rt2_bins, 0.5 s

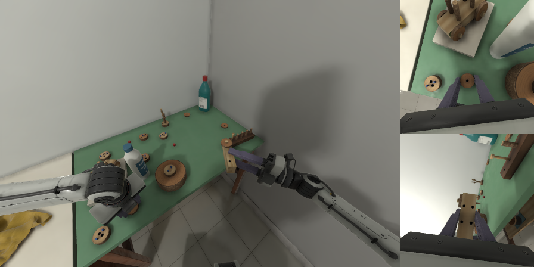R 458 -157 846, 55 84 0, 0 -1 -100, 43. L 349 225 738, 16 19 -97, 76 -65 0, 43. Base. Head -6 43. Camera 153 -8 1262, 73 -7 -68, -10 -100 0

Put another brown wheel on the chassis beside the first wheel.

0 128 128 128 128 128 128 190 129 127 135 128 129 127 189 128 128 128 128 128
